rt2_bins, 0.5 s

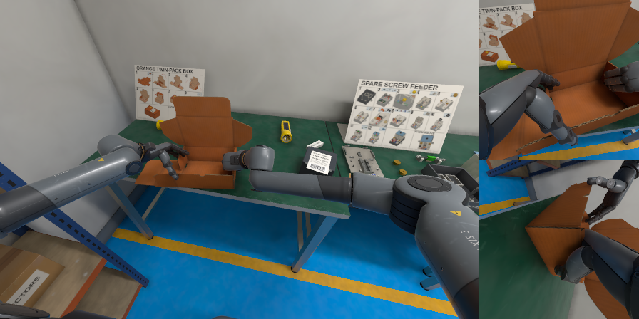R 639 113 837, 69 0 -73, -6 100 -6, 3, tips 12 39 121, 25 58 123, 6 59 123, -14 59 119. L 569 310 882, 8 -52 -85, -99 -14 -1, 96, tips 17 16 120, 29 -107 123, 6 -112 123, -18 -108 120. Base. Head 9 43. Camera 126 11 1354, 73 12 -68, 16 -99 0

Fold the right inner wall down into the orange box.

0 127 128 124 128 128 128 255 128 128 128 128 128 128 128 128 128 128 128 128 128 128 128 128 128 128 0 128 128 128 128 128 128 128 130 128 128 126 128 128 128 128 128 128
